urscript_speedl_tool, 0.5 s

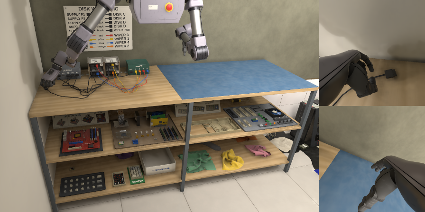R 213 548 1914, 0 100 0, 9 0 100, 96, tips 15 -12 123, 26 105 124, 5 106 125, -16 106 122, -40 102 103. L -712 707 1532, -13 99 10, 54 -2 84, 5, tips 15 -32 109, 22 -60 109, 5 -43 74, -11 -40 66, -27 -38 59. Base. Camera 736, 2 47 88, 100 -3 0

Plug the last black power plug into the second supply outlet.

speedl(in_tool([0.000, 0.000, 0.000, 0.00, 0.00, 0.00]), a=5) # right
rq_move(0) # right
set_thumb([0.000, 0.000, 0.000]) # right
set_index([0.000, 0.000, 0.000]) # right
set_middle([0.000, 0.000, 0.000]) # right
set_ring([0.000, 0.000, 0.000]) # right
set_little([0.000, 0.000, 0.000]) # right
speedl(in_tool([0.042, 0.000, 0.055, -0.02, -0.01, 0.11]), a=5) # left
rq_move(241) # left
set_thumb([0.000, 0.000, 0.000]) # left
set_index([0.000, 0.000, 0.000]) # left
set_middle([0.000, 0.000, 0.000]) # left
set_ring([0.000, 0.000, 0.000]) # left
set_little([0.000, 0.000, 0.000]) # left
set_base([0.000, 0.000, 0.000])
